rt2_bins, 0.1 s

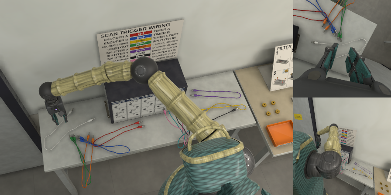R 836 161 181, -14 4 -99, 34 94 -1, 34. Base. Camera 11 339 1729, 36 -34 -87, -65 -76 3

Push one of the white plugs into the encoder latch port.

0 127 121 129 127 125 98 178 128 128 128
